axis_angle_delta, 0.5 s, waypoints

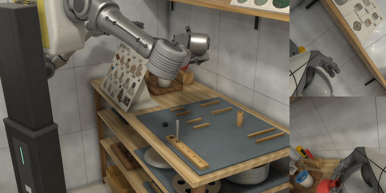R 516 -371 1083, 15 79 -59, 94 -29 -15, 15, tips 16 34 134, 26 63 135, 6 68 136, -11 47 60. L 565 -2 1191, -1 -100 0, -100 1 1, 75, tips 11 -5 133, 26 -96 135, 7 -96 136, -11 -44 71. Base. Camera -758 -1212 1520, 70 61 -37, 65 -76 -3

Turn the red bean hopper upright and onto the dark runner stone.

right position: 3.3 18.4 7.8; rotation: 0.88 -0.35 0.31 33.0; gripper: 0.0; thumb: 0.2 2.0 -0.7; index: -0.2 -1.0 -0.4; middle: 0.0 -1.1 -0.5; ring: 0.0 0.0 0.0
left position: 0.0 -1.3 0.0; rotation: 0.56 0.19 0.80 0.5; gripper: 7.5; thumb: 0.0 0.0 0.0; index: 0.0 0.0 0.0; middle: 0.0 0.0 0.0; ring: 0.0 0.0 0.0
base: 0.0 0.0 0.0
